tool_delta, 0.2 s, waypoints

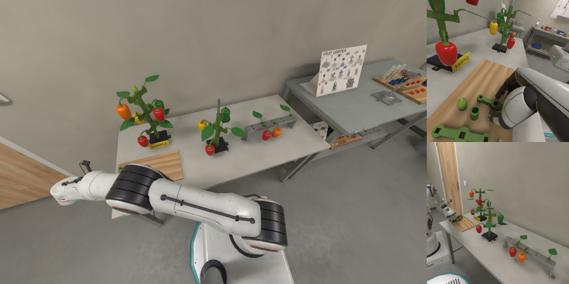R -430 769 318, -6 94 34, 96 -3 26, 21, tips 21 37 176, 22 96 178, 9 62 105, -14 57 94, -30 56 84. Base. Camera 801, 0 80 60, 100 0 0

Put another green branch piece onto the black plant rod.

R500500499500500500495t500504500i500496500m500500500r500500501l499500500 B500501500
